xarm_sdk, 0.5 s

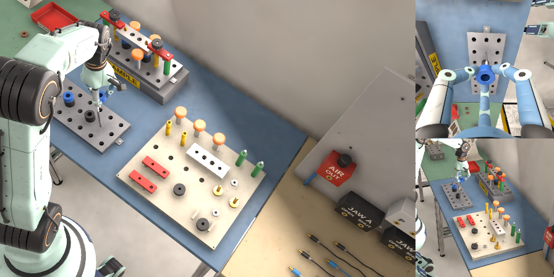R 383 169 190, -1 0 -100, -89 46 1, 28, tips 0 -20 146, 20 12 146, -20 12 146. Base. Camera -61 -377 1149, 48 18 -86, 57 -81 16
arm.set_servo_cartesian([382.8, 169.1, 190.0, 179.4, -0.5, -117.4])
arm.set_gripper_position(167)
arm.move_thumb(0.0, -19.9, 146.3)
arm.move_index(19.7, 11.5, 145.7)
arm.move_middle(-20.0, 11.6, 145.9)
base.move(0.0, 0.0, 0.0)

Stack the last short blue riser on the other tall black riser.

arm.set_servo_cartesian([375.8, 231.9, 103.6, 178.9, 0.0, -112.2])
arm.set_gripper_position(80)
arm.move_thumb(0.0, -1.1, 137.4)
arm.move_index(-3.0, -2.1, 133.0)
arm.move_middle(2.9, -2.2, 132.2)
base.move(0.0, -0.1, 0.0)
